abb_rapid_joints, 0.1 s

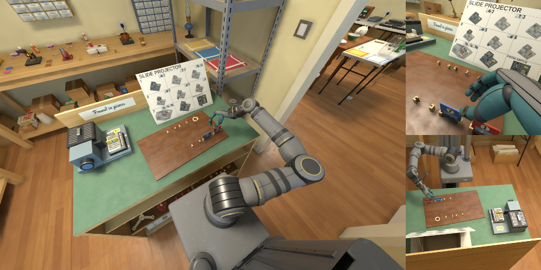R joints 112 86 96 109 -46 61 -4, 398 -171 100, -5 57 -82, 100 9 0, 19, tips 13 24 105, 20 55 106, 6 55 106. Torso joints 534. Base. Camera 4 120 640, 53 -31 -79, -51 -86 0
MoveAbsJ [111.7,85.9,96.2,109.1,-46.4,61.0,-4.0], vmax, fine, tool0;
g_MoveTo 18.5;
Set_thumb [12.8,23.9,105.0];
Set_index [20.4,54.8,105.6];
Set_middle [5.8,55.1,105.7];
Set_torso [534.2];
Set_base [0.0,0.0,0.0];

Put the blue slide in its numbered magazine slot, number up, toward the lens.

MoveAbsJ [111.9,86.1,95.7,110.0,-46.8,60.3,-3.8], vmax, fine, tool0;
g_MoveTo 18.0;
Set_thumb [13.0,23.8,105.0];
